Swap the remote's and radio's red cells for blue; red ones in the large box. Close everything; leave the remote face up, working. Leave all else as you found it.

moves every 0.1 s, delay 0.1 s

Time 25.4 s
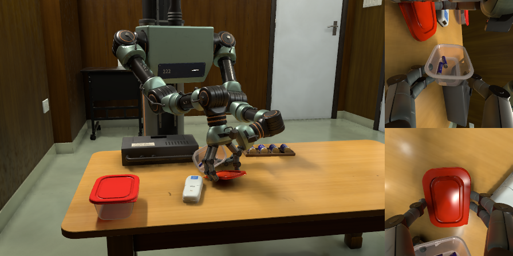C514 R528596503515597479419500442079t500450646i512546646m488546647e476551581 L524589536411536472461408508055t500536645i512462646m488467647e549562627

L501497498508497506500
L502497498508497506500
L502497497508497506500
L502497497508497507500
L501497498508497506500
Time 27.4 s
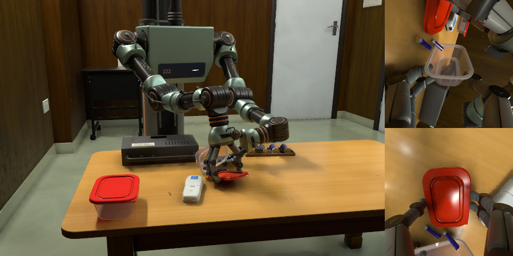C514 R530596501515597479419500442079t500450646i512546646m488546647e476549579 L525587532407523471484405474055t500536645i512462646m488467647e554557623

L498495504
L496494505
L496493504
L497493504
L497493504
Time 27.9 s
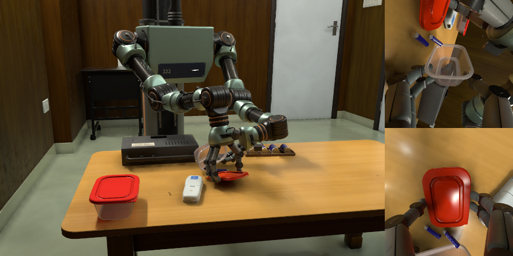C514 R530596501515597479419500442079t500450646i512546646m488546647e476549579 L524585534407524471484405474055t500536645i512462646m488467647e552560626

L497494504
L497494504
hold
hold
hold
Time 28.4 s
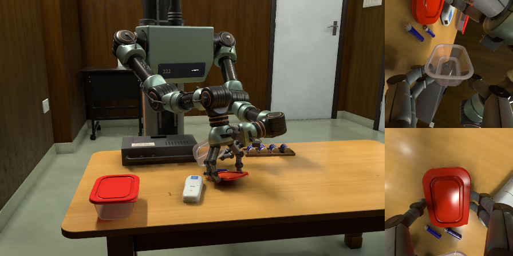C514 R530596501515597479419500442079t500450646i512546646m488546647e476549579 L523583535407524471484405474055t500536645i512462646m488467647e550561627

R500487501 L502500504491502495500
R501477501500499500500 L505501508481503490500
R504475500498490502500 L506502510477504487500
R506481501497479504500 L506502510476504486500
R507486501495470506500 L505501509477505486500
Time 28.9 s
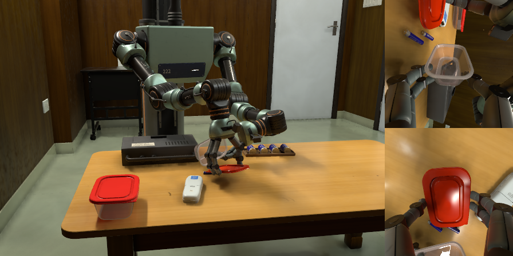C514 R531588501515597479424498435079t500450646i512546646m488546647e478546578 L525584538410529468470405499055t500536645i512462646m488467647e549565632

R508489501494466507500 L506502509477505486500
R509490501494463508500 L506502509477506486500
R510490501494462507500 L506502509477506485500
R510490501494463507500 L505501508478506485500
R510489501493463507500 L505502507478506485500
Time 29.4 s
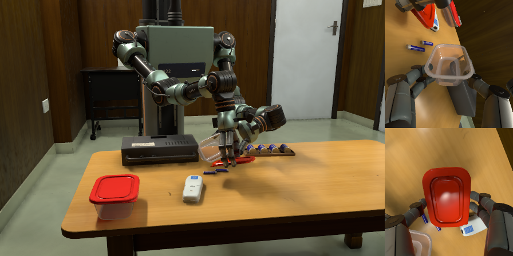C514 R536583502516597480477484404079t500450646i512546646m488546647e480542577 L529585542415537463449423539055t500536645i512462646m488467647e547569637

R510490501493463507500 L506502505479507485500
R510490501493463507500 L506502503479507485500
R510490501493463507500 L508503500480505486500
R509491501493464507500 L510504496482502489500
R509494501494466507500 L513505488484499491500
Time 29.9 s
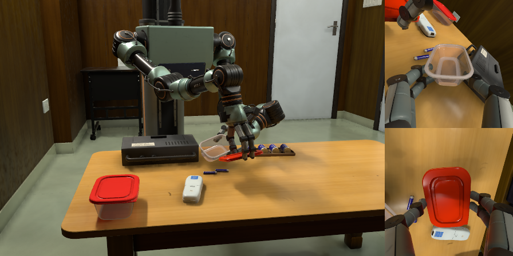C514 R541579502518596479542473413079t500450646i512546646m488546647e483537576 L532587543421543456439457567055t500536645i512462646m488467647e546572641

R508499501495470506500 L514506480485496493500
R505500501496481503500 L515507474484494494500
L516507472485494495500
R499499501 L516506473485494495500
R499498500500500500500 L515506474486494494500
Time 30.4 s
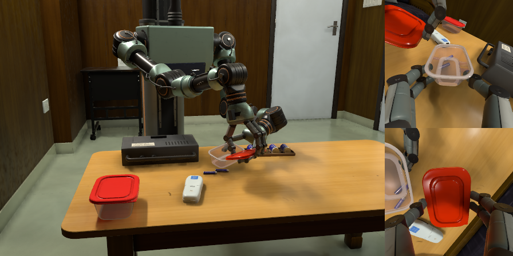C514 R544578502518596479571472435079t500450646i512546646m488546647e484536575 L540591531430538440431484570055t500536645i512462646m488467647e550570639

L512508478488495495500
R499499501 L509510483490496496500
L505512490
L502513496
L500507500
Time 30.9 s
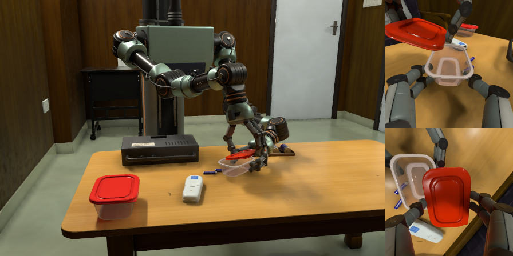C514 R544578502518596479571472435079t500450646i512546646m488546647e484536575 L545596522436531430426500567055t500536645i512462646m488467647e552567635

hold
hold
Lt500483497i500515498m500515497
Lt500501500i500501500m500501500
Lt500501500i500499500m500499500
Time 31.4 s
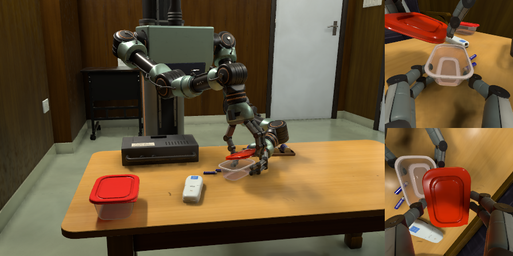C514 R544578502518596479571472435079t500450646i512546646m488546647e484536575 L545598522436531430426500567056t500537645i512461646m488467647e552567636

Lt500502500i500497500m500497500
Lt500502500i500496500m500496500
Lt500507500i500492500m500489500
Lt500509500i500492500m500485500
Lt500507500i500496500m500485499
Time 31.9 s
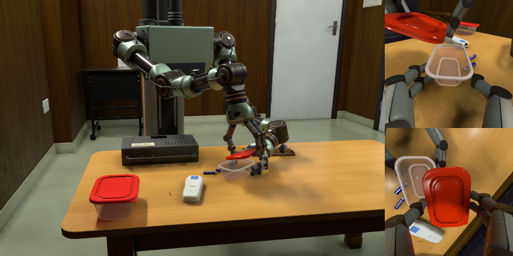C514 R544578502518596479571472435079t500450646i512546646m488546647e484536575 L545598522436531430426500567072t500545645i512454646m488458647e552567636

Lm500489499
Lm500493499
hold
L501499501m500499500
L505497505m500501500
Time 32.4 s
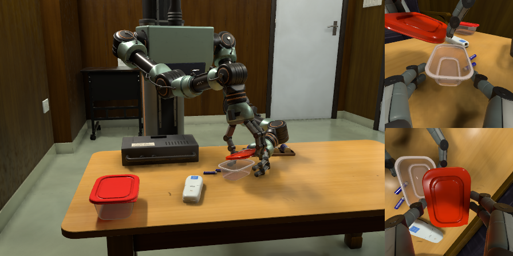C514 R544578502518596479571472435079t500450646i512546646m488546647e484536575 L546598522436531430426500567081t500548645i512453646m488447646e552567636

L510494512m500502500
L514493518m500504501
L516492520499500500500m500505501
L516492520
L516492519
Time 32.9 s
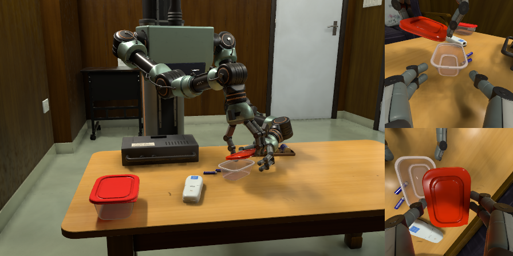C514 R544578502518596479571472435079t500450646i512546646m488546647e484536575 L553595530436531429426500567079t500548645i512453646m488452647e555571643

L512494514
L506497508
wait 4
L500499500
hold
L501499500
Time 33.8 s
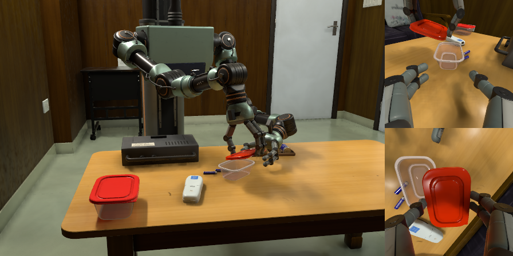C514 R544578502518596479571472435079t500450646i512546646m488546647e484536575 L556594533436531430426500567079t500548645i512453646m488452647e558572646

hold
hold
L499499500
R499500503501500501500
R495507514506500506500
R491514526512501511500
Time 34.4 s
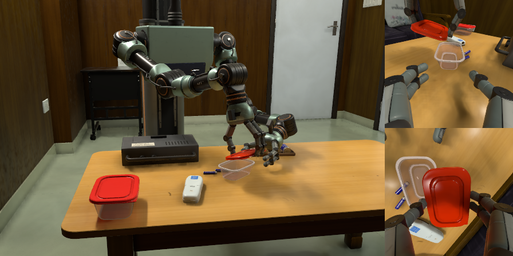C514 R543580504515597482571477434079t500450646i512546646m488546647e484535575 L556594533436531430426500567079t500548645i512453646m488452647e558572646

R490519530514501513500
R491518527513501512500
R494516518509501508500
R497511508
R499508502
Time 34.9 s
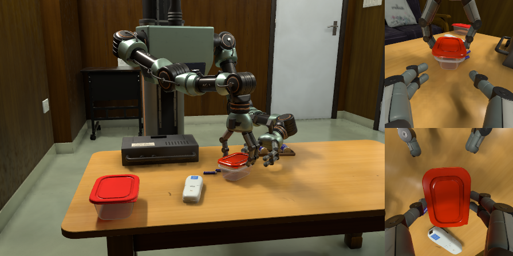C514 R540589515499600500572501431079t500450646i512546646m488546647e486529574 L556594533436531430426500567079t500548645i512453646m488452647e558572646

R499506501
R499504501
R499503501
R499502501
hold
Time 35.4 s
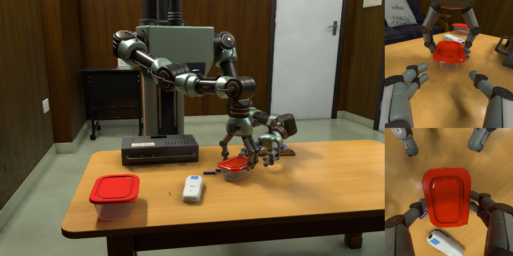C514 R540591515499600500572500431079t500450646i512546646m488546647e486529574 L556593533436531429426500567079t500548645i512453646m488452647e558572646

hold
R498502501t500535494i500473496m500473496
R498503501t500538493i500471495m500471495
R498505501
R499507501t500538493i500470495
R498509501m500471495
R498511501
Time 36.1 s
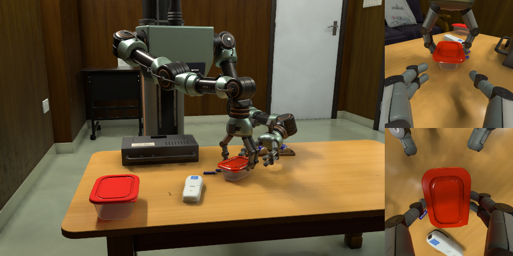C514 R540591515499600499572500431078t500450645i512545646m488545646e486528573 L556593533436531429426500567079t500548645i512453646m488452647e558572645

R498512501
hold
hold
R497503502 L513489516504495498500
R497496502 L526478532508490496500
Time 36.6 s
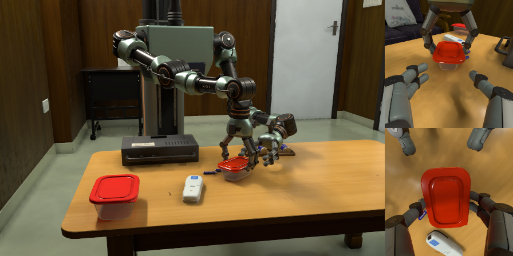C514 R540592515499600500572500431078t500449645i512544646m488545646e486527573 L558592535438532429424500566078t500548645i512453646m488452647e558573648

R498490502 L534471542510487495500
R499485501499502500500 L533470541509487496500
R499485501499515500500 L533470541508487496500
R499490501500528500500 L532472540507487496500
R499492501500535500500 L531473540506486496500
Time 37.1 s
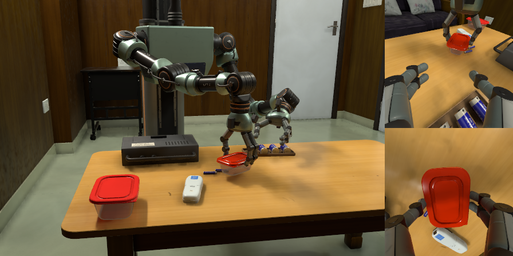C514 R539587515499600500557500418078t500449645i512544646m488545646e487529574 L576578556459548423411498546078t500548645i512453646m488452647e569575670

R499492500500537500500 L532473541505486497500
R499493501500535499500 L530474538504486497500
R499493500500533499500 L529475536504487497500
R499495501500523500500 L519482525502491498500
L508491512
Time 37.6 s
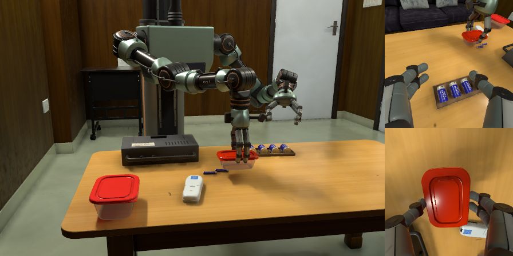C514 R540584515499600500504500400078t500449645i512544646m488545646e487528574 L591567574479556420403500525078t500548645i512453646m488452647e591561694

R499499501500502500500 L500498502500499500500
hold
hold
L500499500
hold
R498499500
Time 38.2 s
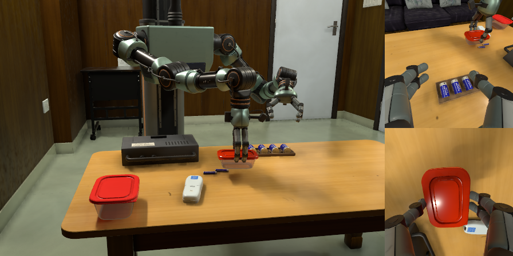C514 R540584515499600500502500400078t500449645i512544646m488545646e487528574 L591566574480556420403500524078t500548645i512453646m488452647e592560695

hold
hold
hold
B500501503
B498505515
B495510533
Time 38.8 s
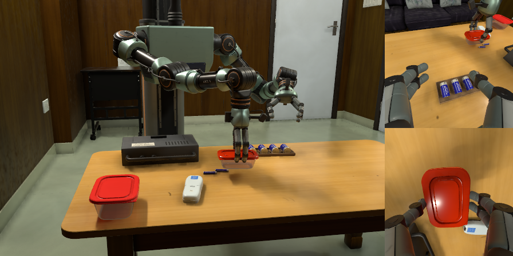C514 R542584516499600501504501400078t500449645i512544646m488545646e488528574 L593566576481556419403500523078t500548645i512453646m488452647e592560697

B492515550
R500498502499500500500 B490517558
B491517555
B493513542
B496507524
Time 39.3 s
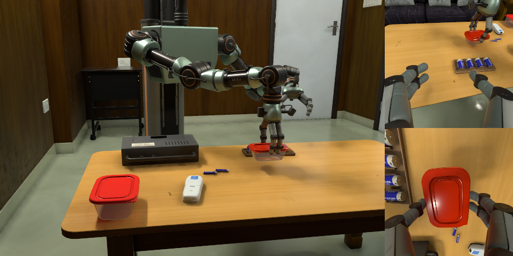C514 R573584537499600499521500402078t500449645i512544646m488545646e510528585 L612566605495556417400500505078t500548645i512453646m488452647e590560724

hold
hold
hold
hold
hold
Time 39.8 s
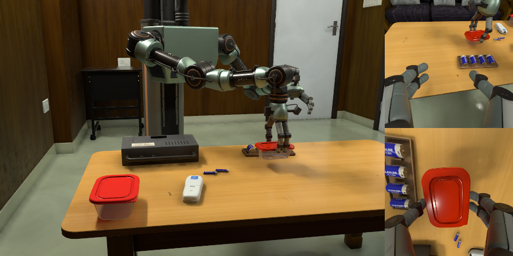C514 R575584539499600500523500403078t500449645i512544646m488545646e511528586 L613566607497556417400500504078t500548645i512453646m488452647e589560726

hold
R482503489
R467507478
R462511473
R468511478
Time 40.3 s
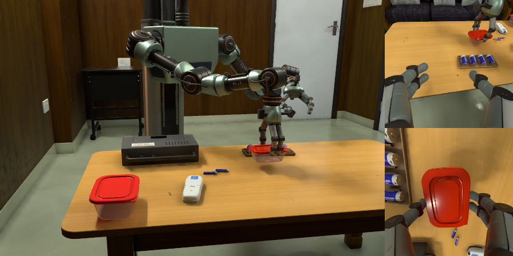C514 R565586532499600500523500403078t500449645i512544646m488545646e506536584 L613566607497556417400500504078t500548645i512453646m488452647e589560726

R480513487
R492512496
R498507500
hold
hold
